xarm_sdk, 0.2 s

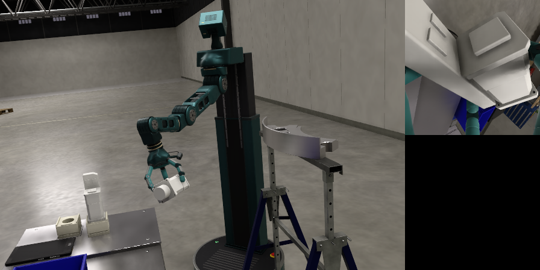R 705 142 200, 35 52 -78, 68 43 60, 97, tips 0 -52 153, 60 35 152, -43 25 152. Camera 1689 1002 665, -80 -56 -21, -55 83 -10
arm.set_servo_cartesian([704.7, 141.9, 200.2, 142.5, -11.6, 131.2])
arm.set_gripper_position(561)
arm.move_thumb(0.0, -51.8, 153.0)
arm.move_index(60.0, 34.6, 151.9)
arm.move_middle(-43.3, 25.0, 152.5)

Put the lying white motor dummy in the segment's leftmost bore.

arm.set_servo_cartesian([704.5, 191.4, 227.6, 140.9, -18.3, 126.1])
arm.set_gripper_position(477)
arm.move_thumb(0.0, -38.0, 150.7)
arm.move_index(19.3, 11.2, 147.1)
arm.move_middle(-17.4, 9.6, 146.3)
